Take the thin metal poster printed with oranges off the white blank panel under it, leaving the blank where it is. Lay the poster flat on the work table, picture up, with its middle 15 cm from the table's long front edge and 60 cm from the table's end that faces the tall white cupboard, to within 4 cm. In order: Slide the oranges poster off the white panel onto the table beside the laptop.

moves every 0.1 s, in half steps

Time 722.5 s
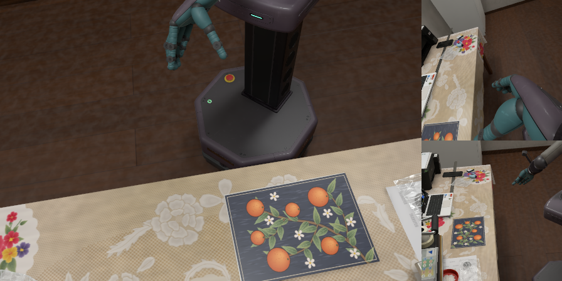C561 R481634373514567427407534514096t515488623i521606624m504606625r487607622l472604602e519529468

R499500502
Rt505503501i501504499m500501500
Rt529521502i504514494m500511498r499504499
Rt553554491i508528483m501529491r497517493l495505497
Rt551583470i511534474m501539483r493527487l488512491
Rt530576464i509525479m502535479r491533477l485517484
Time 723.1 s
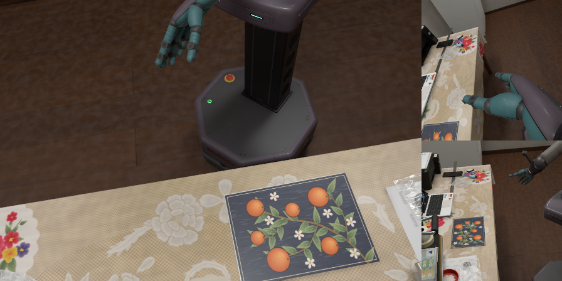C561 R481634373514567427407534514072t574550609i530634607m505640614r483628613l464612597e519529468

Rt504550472m501522482r493524479l486515483
Rt495523485i502507492m501512487r496514484l489509488
Rt493510495i501506493
Rt496505497i501503496m500499501r500499501
R507502488503494503500i499491509m500488513r502485516l501492509
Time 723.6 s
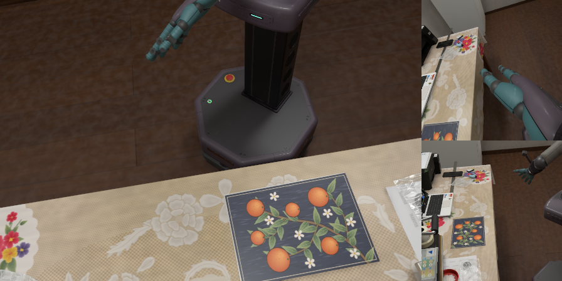C561 R481634373514567427407534514048t569587587i534644596m506655600r477646595l451623583e519529468

R518510468509486508500i499491510
R536520441516472518500i499493507m500486513r502484514
R554532419521460526500i499494504m500483513r502480512l502493505
R571542404523450533500i499495503m500480513r502481510l502494504
R582548402520446539500i499495503m500491506r501488506l503490506
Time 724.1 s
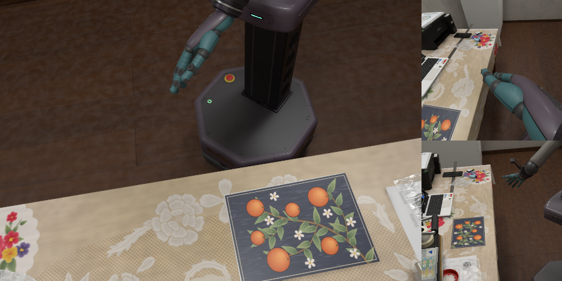C561 R489639361518577439402520497028t568587586i532628612m506632620r481619617l454611595e512528451

R591554408515442541500i499494503m500490505r501494503l502493505
R596556417510440543500i499493502m500492503l502490506
R601560425505438544500i499492502l502490505
R604562433503436545500i500501497m500501499l499500500
R606564440498434545500t500501500i500501499m500498501r500498501l500499501
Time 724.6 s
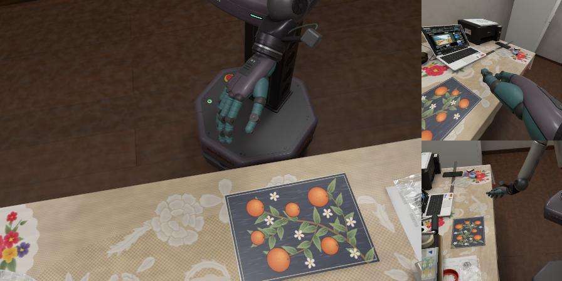C561 R512654342513588455414488450018t568587586i530619616m506622625r482613620l456600602e507534420

R606566445495434543500t497503499i500496502m500495502r500496501l501497501
R605566451491434542500t495504498i499493504r500496501
R604568455487432540500t496503499r500496501
R602570459484432539500t503498501i500497501m500503499r500503499
R601570462482432538500
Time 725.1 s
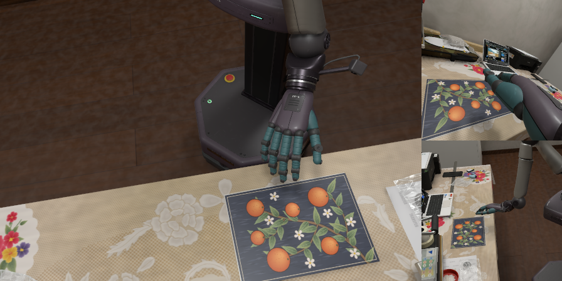C561 R535669331508588454457461418010t567590586i530613619m506618627r482610621l458596603e514550395

R600570464480432537500
R595570464478432536500
R583562468479438530500
R565550475482448523500
R539532484485466515500
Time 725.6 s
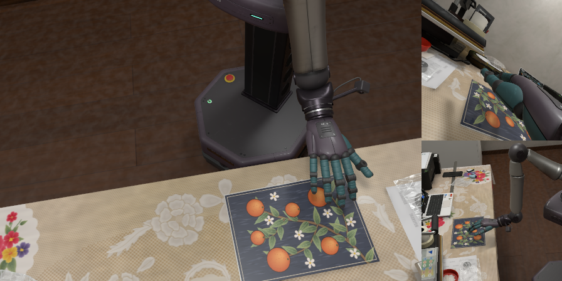C561 R553682323511583446506445417013t569588587i530612619m506620626r482612620l458596603e523568380

R518514493
R505504498497494503500
hold
hold
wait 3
R499496502
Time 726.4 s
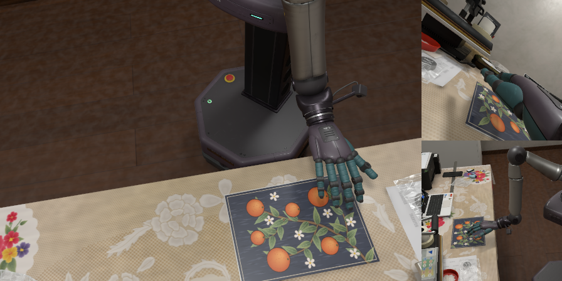C561 R555683322512582444511443418013t569588587i530612619m506620626r482612620l458596603e524571378

hold
R498496504
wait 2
R499498502
hold
R504500502
R520512500
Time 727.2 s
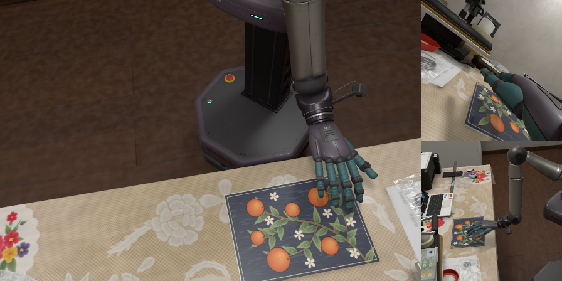C561 R555683322512582444511443418013t569588587i530612619m506620626r482612620l458596603e524571379

R536530498
R549562497
R549584497499500497500
R533582499
R517566501
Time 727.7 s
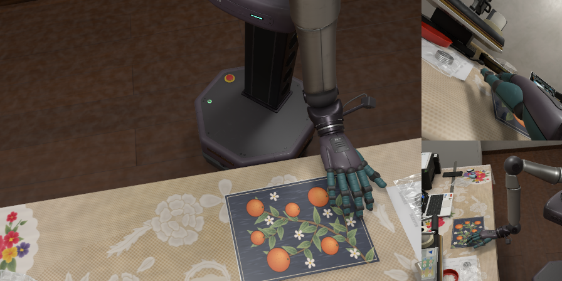C561 R563696321513582444511443418013t569588587i530612619m506620626r482612620l458596603e531584373

R504546502
R498532504
R488524502m500497501
R478520501m500495502r500495502
R461516499508500497500m500493503r500493503
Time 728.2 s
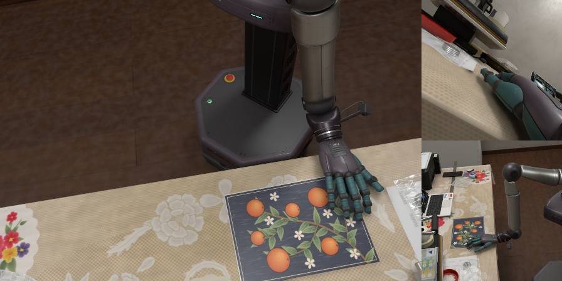C561 R563701321513580441511440421016t569588587i531614618m506625623r482618618l459599602e532591371

R444516498509500493500i499498501m499492503r499492504l499496502
R435514499i498498501m498490504r498490504l499495502
R433514500i498497501m498489504r498489505l498494502
R441512501509502504500m498489504r498488505l498493502
R450510501508504512500m498488505r498487505l498493503
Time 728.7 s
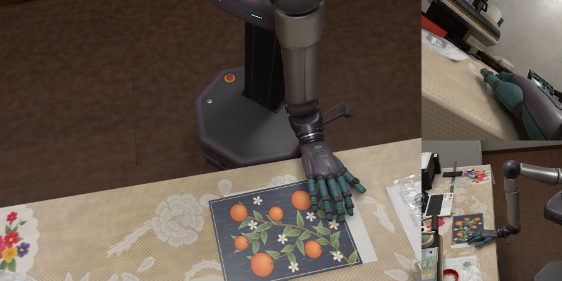C561 R553700320514580441512440421015t569588587i530614618m507624624r482617618l459598603e526590370

R466510503i499497501m498488505r498487505l498493502
Rm497488505r498487504
Ri499497502m497488504r498488504
Rl500498501
Ri499497501m498488504r498488504
Ri499497501m498488504l501499501
R483514504508504501500l501500500
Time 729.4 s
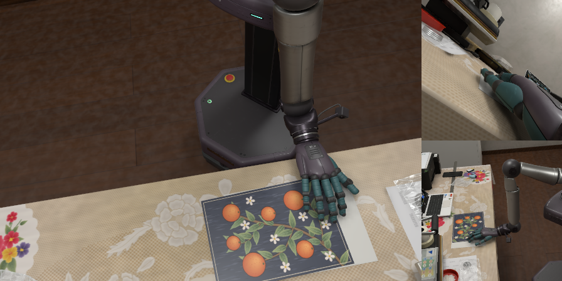C561 R550700320510580441515440421014t569588587i529612619m506621625r481613620l457593605e525588371

R468514504508504506500m498488504
R447514502508504506500
R426512499508504506500m498487504r499489503l501501500
R405512499510504507500l501502499
R386510497510502507500l500502499
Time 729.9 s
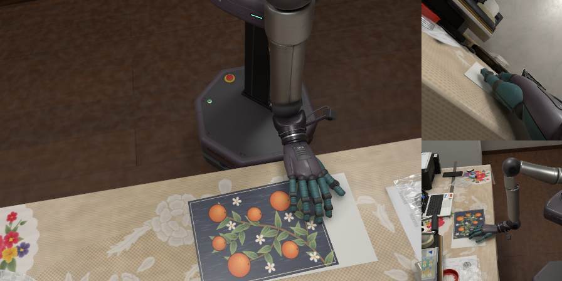C561 R540700319506580440517440422013t569588587i529613619m505620625r481611621l458594604e522588371

R371510498511504509500m498488504
R364510497511504509500
R364510497509504508500i500496501r500493502
R364510497509504508500m499488505
R364510497509504508500r501495502e446500503
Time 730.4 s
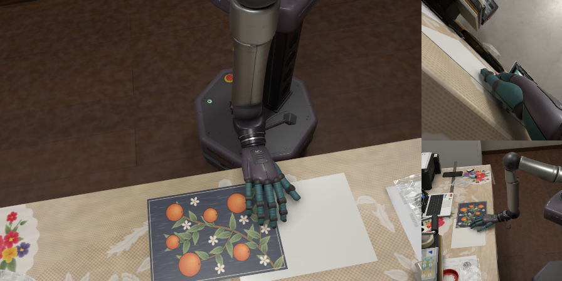C561 R514699318500581441521443421013t569588587i530613618m505620625r480609621l458595604e509586371

R364510497
R366510498509504504500m499488504r501497501
R366512498i498495502r500498501
R375512497i498494502r500499500
R388512498
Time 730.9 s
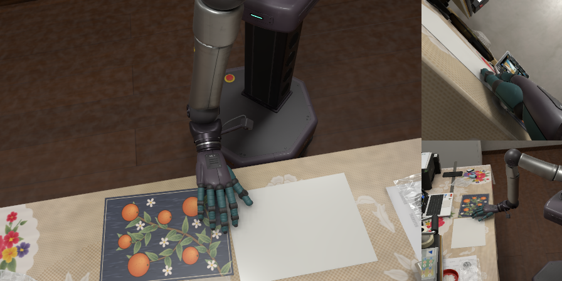C561 R487699316498582442522444420014t569588587i530614618m505620626r481609622l458595604e496587372

R410510501i498493503r501500500
R429510503506504500500r500501500
R451510503
R468510504i498493503r500502500
Rr500502499
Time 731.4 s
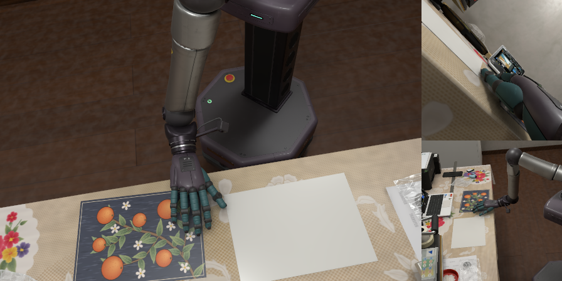C561 R475699315498581442523444420014t569588587i530614618m506620626r481610621l458595604e489588373

Rr500502499
Ri498492503m498487503
hold
R491506505i499509497m498505498r498516492l497512494
R495490507i501523486m498526484r497528482l495519489
R498466510503506497500i502532475m498535474r496531476l494523483
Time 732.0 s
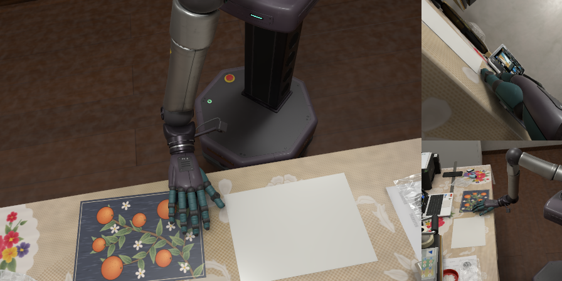C561 R473700316497582443522445419022t569588586i530623615m504628622r480626613l455606599e489588373

R507428514498506495500i503524478m500530475r498521481
R511404524494506493500i503512487m502515484r499510489l498511488e515420530
R509394534492506492500m502504495e517412537
R507396544492504492500
R503400554492504492500
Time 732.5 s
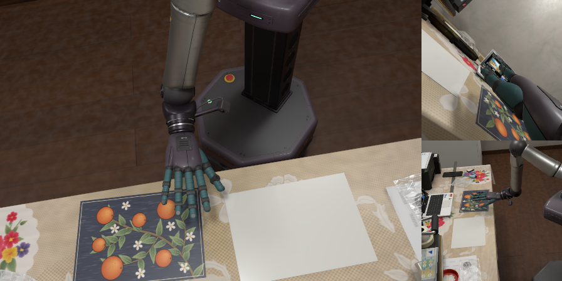C561 R475681320498580440516441421047t569588587i534646594m505655601r477645597l451624582e491572380

R501408559492504492500
R500424556494504493500
R500444546495504496500
R501468529497502497500
hold
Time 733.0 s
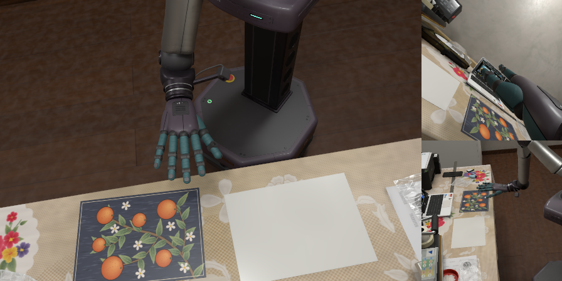C561 R476666331500578437511438423047t569588587i534645594m505654601r478645597l451624582e492559389

hold
hold
hold
hold
hold
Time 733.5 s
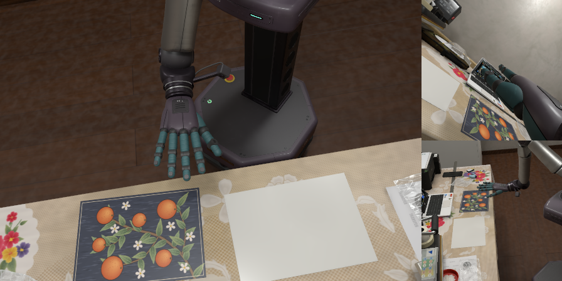C561 R476666331500578437511437423047t569588587i534645594m505654601r478645597l451624582e492559389

hold
hold
hold
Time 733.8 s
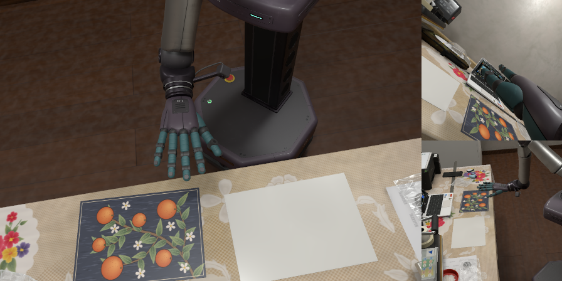C561 R476666331500578437511437423047t569588587i534645594m505654601r478645597l451624582e492559389

hold
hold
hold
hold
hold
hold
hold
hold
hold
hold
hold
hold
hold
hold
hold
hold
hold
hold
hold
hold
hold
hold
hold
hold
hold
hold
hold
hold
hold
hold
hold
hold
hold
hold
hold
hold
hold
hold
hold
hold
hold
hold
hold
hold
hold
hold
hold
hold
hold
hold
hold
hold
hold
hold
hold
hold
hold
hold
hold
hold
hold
Rr500502498
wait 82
done
